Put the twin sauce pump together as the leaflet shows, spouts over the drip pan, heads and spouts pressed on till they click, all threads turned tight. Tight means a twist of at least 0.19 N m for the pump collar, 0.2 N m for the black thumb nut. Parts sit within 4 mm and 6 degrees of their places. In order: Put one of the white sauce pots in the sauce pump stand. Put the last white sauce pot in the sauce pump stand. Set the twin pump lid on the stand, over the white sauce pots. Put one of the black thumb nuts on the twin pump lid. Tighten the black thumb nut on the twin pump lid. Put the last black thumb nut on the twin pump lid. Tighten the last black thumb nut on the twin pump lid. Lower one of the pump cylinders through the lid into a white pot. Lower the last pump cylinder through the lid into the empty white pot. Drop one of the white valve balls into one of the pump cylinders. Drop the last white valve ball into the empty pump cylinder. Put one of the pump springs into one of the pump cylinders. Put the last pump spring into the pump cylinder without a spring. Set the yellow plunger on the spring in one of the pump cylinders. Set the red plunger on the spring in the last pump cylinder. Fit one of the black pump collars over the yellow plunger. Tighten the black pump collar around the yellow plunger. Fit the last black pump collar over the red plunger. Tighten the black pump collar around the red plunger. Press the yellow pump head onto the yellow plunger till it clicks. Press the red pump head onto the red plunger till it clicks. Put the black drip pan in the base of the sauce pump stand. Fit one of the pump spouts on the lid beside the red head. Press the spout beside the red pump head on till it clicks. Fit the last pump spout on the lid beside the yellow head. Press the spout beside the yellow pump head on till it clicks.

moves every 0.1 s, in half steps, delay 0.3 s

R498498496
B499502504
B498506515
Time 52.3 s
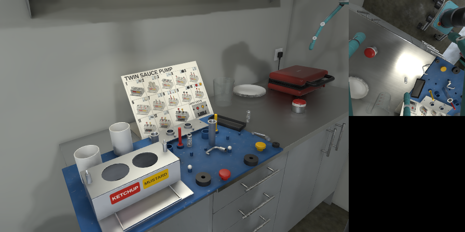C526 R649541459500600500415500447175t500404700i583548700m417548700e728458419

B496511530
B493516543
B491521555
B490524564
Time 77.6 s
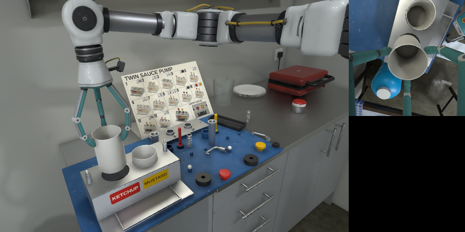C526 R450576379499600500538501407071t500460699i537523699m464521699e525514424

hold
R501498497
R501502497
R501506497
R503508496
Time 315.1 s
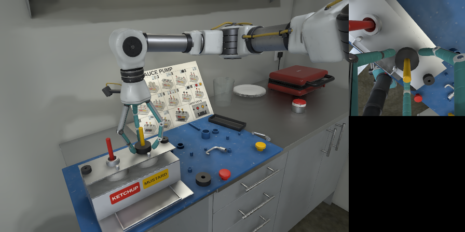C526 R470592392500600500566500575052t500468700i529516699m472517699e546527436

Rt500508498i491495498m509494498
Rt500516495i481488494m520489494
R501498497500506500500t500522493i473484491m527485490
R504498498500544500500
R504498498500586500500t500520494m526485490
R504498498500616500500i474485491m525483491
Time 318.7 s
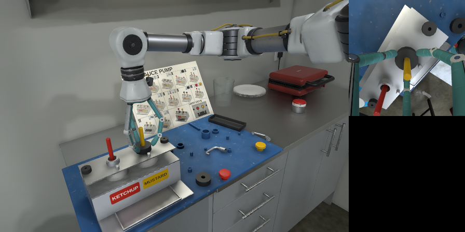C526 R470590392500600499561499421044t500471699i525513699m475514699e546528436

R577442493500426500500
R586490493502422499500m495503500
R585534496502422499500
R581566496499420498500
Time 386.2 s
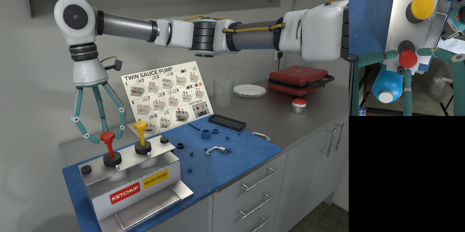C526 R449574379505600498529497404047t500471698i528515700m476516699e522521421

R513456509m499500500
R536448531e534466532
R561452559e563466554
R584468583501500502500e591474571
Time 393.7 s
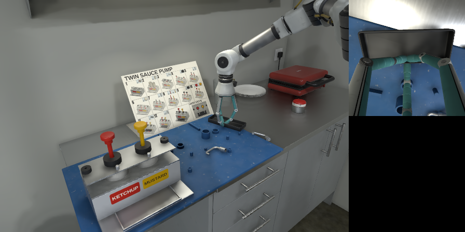C526 R550624480500600500531500405000t500494699i505502699m493505700e617504442

hold
R496480488
R491462478502496499500
R479444457502490499500
R467436438500484500500
R456434421500478500500
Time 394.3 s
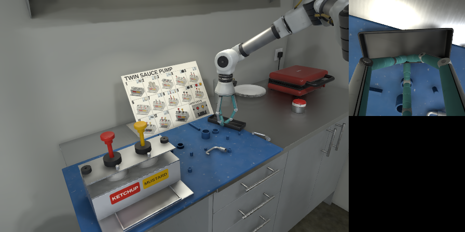C526 R549623480500600500531500405000t500494699i505502699m493504700e617503442

R452436412500474500500t500510496i487494494m514491493e496494500
R447438408500472500500t500511496i485493494m516490493e490498503
R446440406499472498500t500513495i483492492m518489492e483502506
R446440406497472499500m517489492e479506508
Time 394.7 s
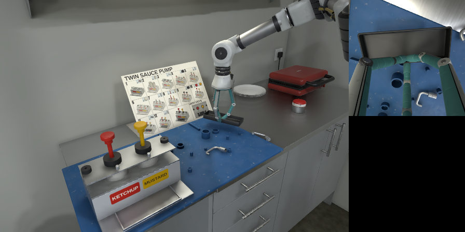C526 R543612469500600501542501409000t500494699i505502699m493504700e619499441

R448440405497472499500
R448440405500472500500t500512495
R448440405500470500500
R448440405500470500500
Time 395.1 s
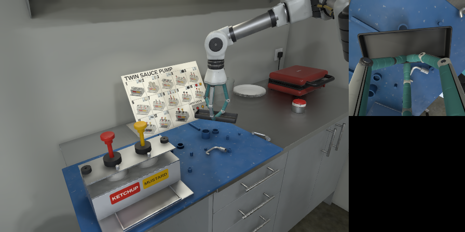C526 R533601452500600500557500418000t500494699i505501699m494504699e618499441

R448440405497472499500
R449440407499472498500
R449440407500472500500
R449440407500472500500
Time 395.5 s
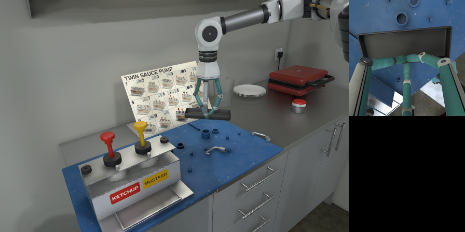C526 R523590435500600501571501430000t500494699i505501699m494504699e612500443

R448438405498472501500
R448438405498472501500
R448440405500470500500
R448444405500470500500
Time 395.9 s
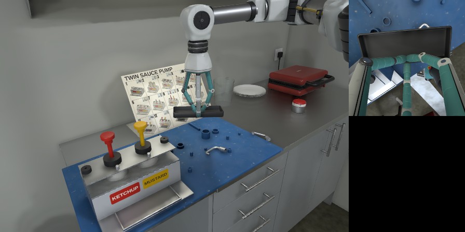C526 R513580418500600501583501444000t500494699i505501699m494504699e600504446

R447448403500472500500
R446456402500472500500e382528483
R446468397500470500500e383522476
R446488395500468500500e386516468
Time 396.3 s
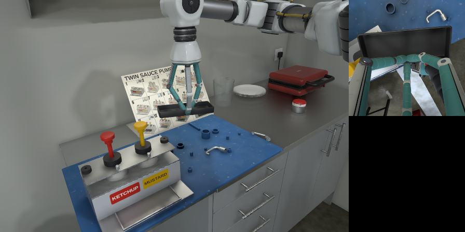C526 R503569401499600500592501460000t500494699i505501699m494504699e581510447

R446512397500468500500i484492493m517488492e394522461
R452540408500472500500e412528461
R459566418500478500500e436530469
R466586432500482500500e454536474
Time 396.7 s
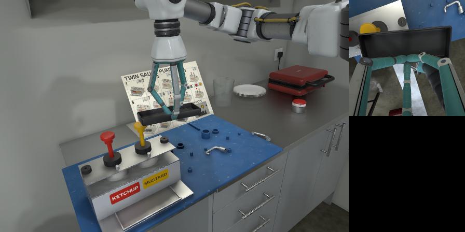C526 R493565383500600500598500479000t500494699i505501699m494504699e557515442

R471596441499484503500
R473600446499484503500t500513495
R474602448499484503500
R478604451500484500500
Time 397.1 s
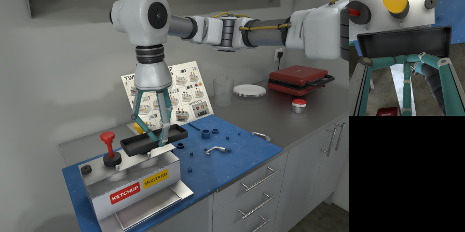C526 R484578369501600500600499493000t500494699i505501699m494504699e541521435

R480606456500486500500
R488602470
R495594485
R502574495499500503500
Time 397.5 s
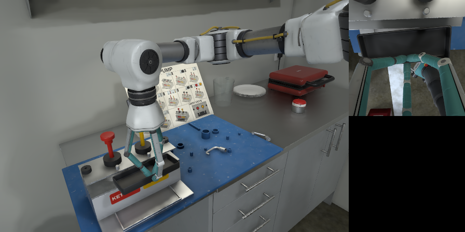C526 R479597360501600500600499503000t500495699i505501699m494504699e534529429

R504552498
R504526498
Rt500508497i489495495m512492495
hold
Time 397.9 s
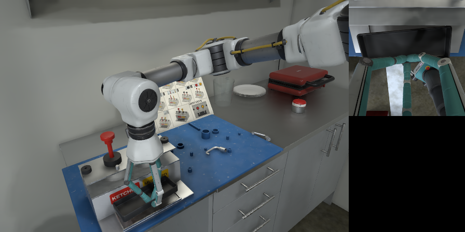C526 R478614357501600500600499505000t500495699i505501699m493504699e532536426

hold
hold
R501498497
R502500499504502500500
R500502500510508497500
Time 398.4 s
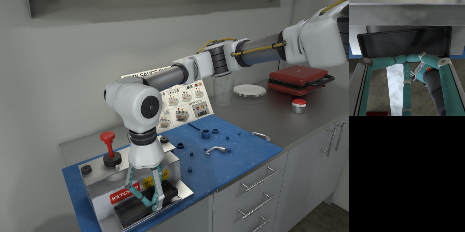C526 R478616357500600500600500505000t500494699i505501699m493504700e533538426

R498504501515514495500
R496506502515514495500
R496508504512510496500
R498508505506504499500
R501508502
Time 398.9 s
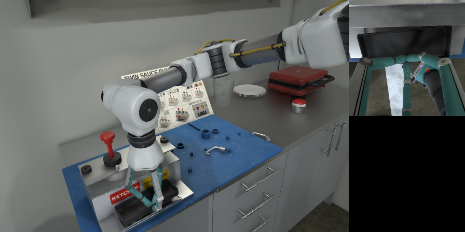C526 R478617358502600505600498501000t500494699i505501699m493504700e531538424

R502506499
R498504496
R496502496
R495500494
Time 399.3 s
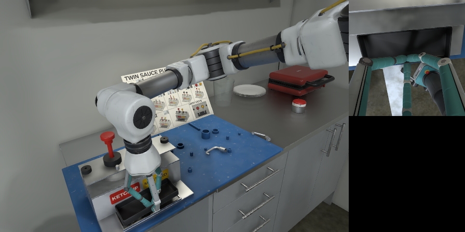C526 R477619359504599509600497497000t500494699i505502699m493505700e528539422

R496500496m512491495
R497500495499500503500t500510497i487493495m513489494
R498500496497500504500t500511496i485492494m515488493
R501500497496500506500t500512496i483491493m516486492
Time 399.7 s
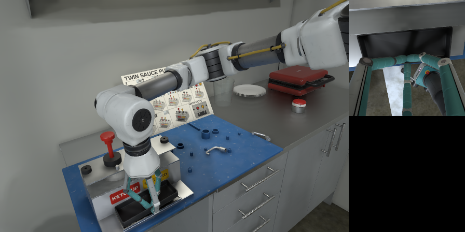C526 R476620359504599510600497497000t500495699i505502699m493505700e528540421

R504500498496500506500t500511495
R504502498496500506500
R505502497i484491492
hold
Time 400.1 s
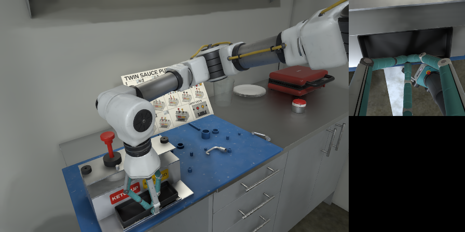C526 R476621359502600509600498497000t500496698i505503699m494506700e529540422

R504500498m516487492
hold
hold
R503496496
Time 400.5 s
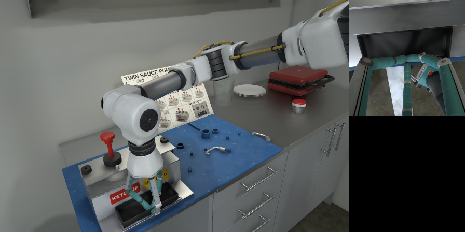C526 R477621359500600507600501497000t500495698i505502699m494505699e531540424

R503492496
R503484496t500510496i486493494m514490494
R501480497t500508497i489495495m511491495
R502480499e501486506
R502484499
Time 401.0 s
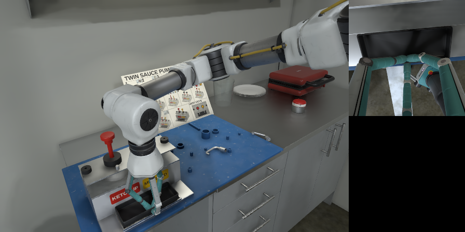C526 R477621359500600507600500497000t500495698i505501699m494505699e531540424

hold
hold
hold
R503496496499500503500
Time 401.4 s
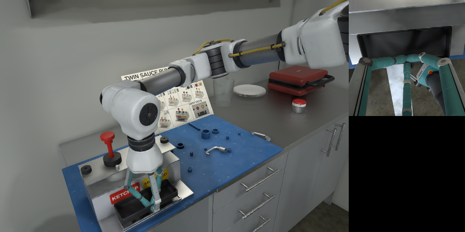C526 R477618359500600507600501497000t500494699i505501699m493504700e530538424

R503496496496500506500
R504498496494500510500
R503502496
R500506500
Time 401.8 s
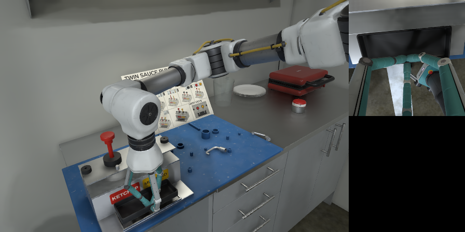C526 R477618359499600506600501497000t500494699i505501699m493504700e530538424

R498506501
R500508500
R504504500
R506502504
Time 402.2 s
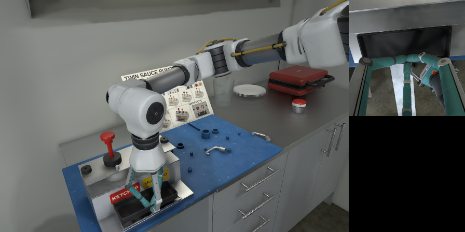C526 R476619359495600504600505497000t500494699i505501699m493504700e533538426

R508500503
R508498503
R507500501t500510497i487494495m514490494
R504500500501500497500t500508497i489495495m512491495
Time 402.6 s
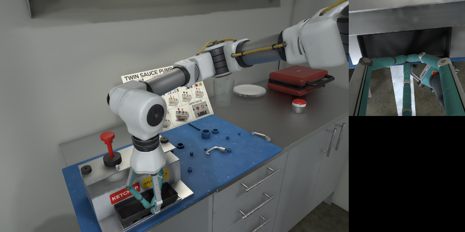C526 R477620359495600504600505497000t500494698i505501699m493505700e533538426

R501502497503500496500t500509497i488495495m513491495
R500504496504500496500t500511496i486494494m515491494
R500504496504500496500t500512495i485493493m517490492
R499502494503500496500t500509497i489495496m512492495
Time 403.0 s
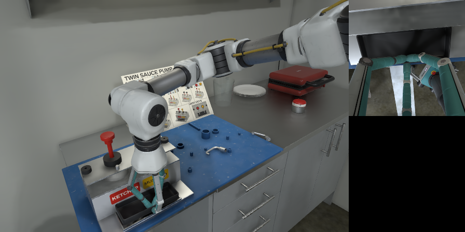C526 R477620359496600504600504497000t500494699i505501699m493504700e534538427

R499500494503500496500
hold
R500502496i488495495m512491495
Rt500511496i486494494m513490494
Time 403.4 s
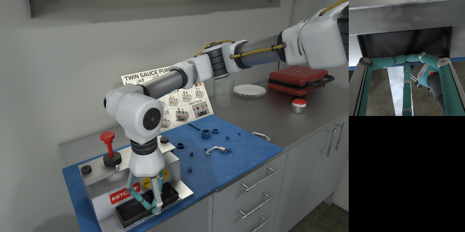C526 R477621359499600506600502497000t500494699i505501699m494505699e532539425

Rt500512495i484493493m515488493
R501500497t500513495i483492492
hold
R501498497
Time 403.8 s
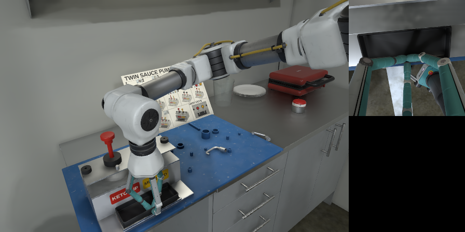C526 R477621359500600507600501497000t500494699i505501699m494505699e531539424

hold
hold
hold
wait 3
Rt500512495i484493493
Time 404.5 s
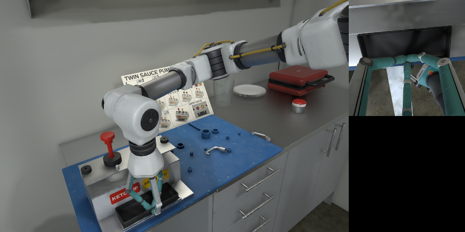C526 R477621359500600507600501497000t500495699i505501699m494505699e531539424

Rt500511495i485493493
Rt500505498i493498497m507494497
R501500497t500499500i501501500m500500501
Rt500498500i502502500m499501500
Rt500497500i502502500m498501500
Rt500497500i502502500m498501500
Rt500497500i503503500m496501500
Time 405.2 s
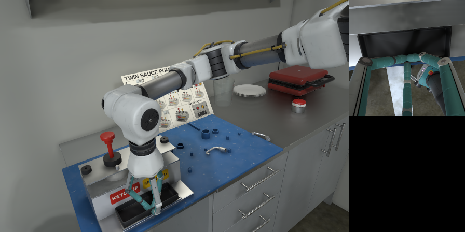C526 R477621359499600507600501497001t500493699i506501699m493505700e531539424

Rt500491500i509507500m490504500
Rt500491501m487506501
Ri506504501m492504501
Ri501501500m499501500
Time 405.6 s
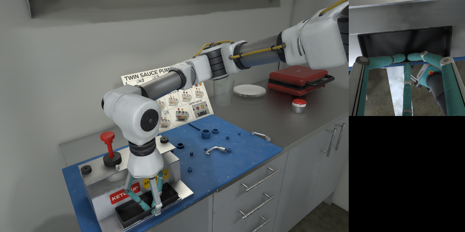C526 R477622359499600507600501497008t500489699i510504699m492506698e531539424

Ri500501500m502499500
hold
R502490499
R502480499
R502466499
R504456498
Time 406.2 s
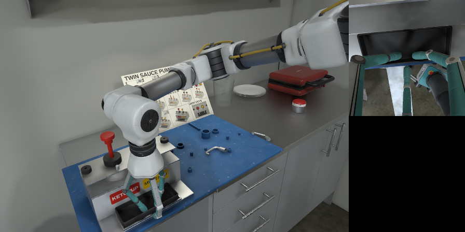C526 R477622359499600507600501497026t500481700i517510699m483510699e531539424

R504454498
R503462496
R503474496
hold
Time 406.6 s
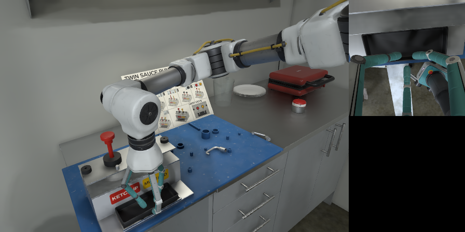C526 R477617359499600507600501497026t500481700i517510699m483510699e531537425

hold
hold
R501480497
R501460497
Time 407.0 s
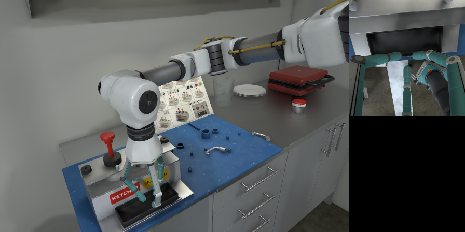C526 R477612359499600507600501497026t500481700i517510699m483510699e530536425

R501436497
R504426498
R504434498
R501454497
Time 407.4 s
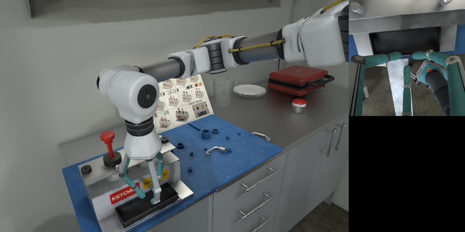C526 R477608359499600507600501497026t500481700i517510699m483510699e530535425

R502476499
hold
hold
hold
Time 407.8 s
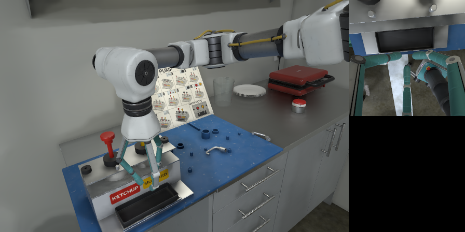C526 R477597359499600507600501497026t500481700i517510699m483510699e529531425

R503498496
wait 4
Rt500496501i504502501m497502501
R503498496t500478505i519511505m481511505
Rt500453505i543524506m457524505
Rt500445500i555531500m448530500
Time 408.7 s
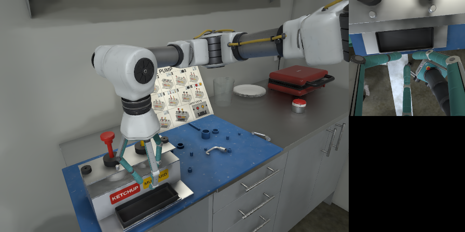C526 R477597359499600507600501497026t500481700i517510699m483510699e529531425

R504498498t500452494i544525494m456525494
Rt500472495
Ri508505497m490506497
hold
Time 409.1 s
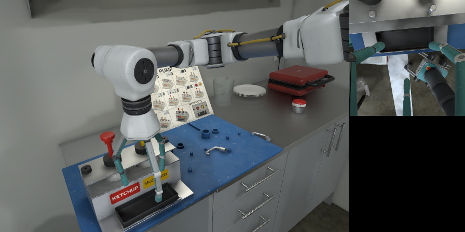C526 R477597359499600507600501497124t500432705i561535706m441534705e529531425

hold
R513490513500494500500t500505500i494497500m506497500
R527482531500488500500t500511500i490494500m511494500
R546472556498478501500t500511500i490494500m510494500
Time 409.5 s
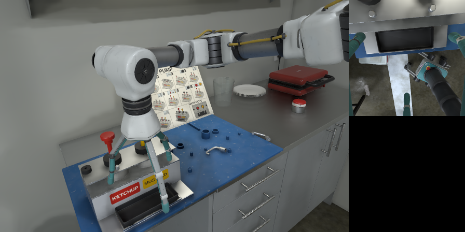C526 R477597359499600507600501497175t500404700i584548699m416548699e529531425

R561468573497472499500t500511500i490494500m510494500
R570470586497466499500t500511500i490494500m510494500
R575476592497462499500t500510500i490494500m510494500
R578484598499460498500t500510500i490494500m510494500
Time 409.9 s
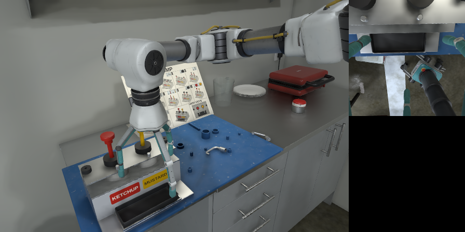C526 R482594366499600506600501506154t500416700i572541700m428542700e535529430

R578490598499460498500t500511500i490494500m510494500
R578496598498460496500t500510500i490494500m510494500
R576504598498460496500t500510500i490494500m510494500
R574516595497460499500t500511500i490494500m510494500
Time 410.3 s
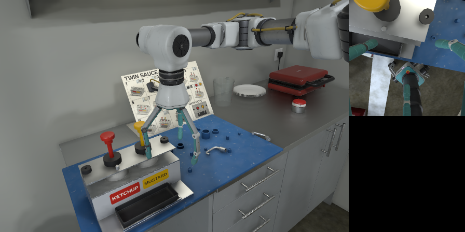C526 R496590383498600504595501530123t500431700i558533700m442534700e557521442

R572532591497462499500t500511500i489494500m510494500
R570550586499466498500t500511500i489494499m510494499e610452497
R563566582499468498500t500511497i489494488m510494489e588464492
R559576578499468498500t500512486i490494477m510494479
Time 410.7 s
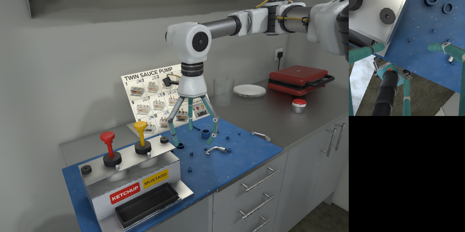C526 R509592401498600502585501553093t500445700i545526700m455526700e582511447

R558578576499468498500t500512476i490495472m510494472
R559580573499468498500t500512473i492495481m509495480
R558580572500470500500t500511483i492495492m509495491
R554576569500472500500t500510493m508496498
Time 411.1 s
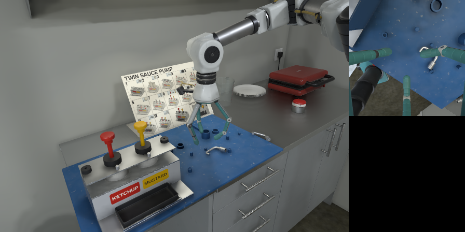C526 R521605417499600501572500569057t500462689i529516681m470517682e599503446

R548568561500474500500i495498500m505497500
R536554545500482500500t500505500i497499500
R524542526t500503498i496498498m504498498
R512524510t500502500i499499500m501500500
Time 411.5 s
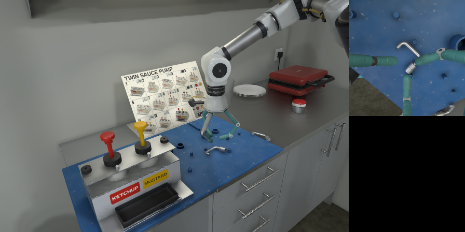C526 R531620430500600500557500582031t500477667i519511668m482510668e605499444

hold
Rt500500501
Rm499500500
hold
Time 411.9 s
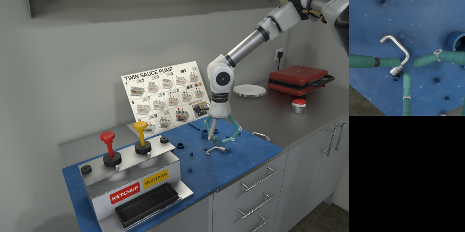C526 R535627435500600500553500585024t500481667i516509667m485509667e605499444

hold
hold
R499496498
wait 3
R501504497500496500500
R501512497500494500500
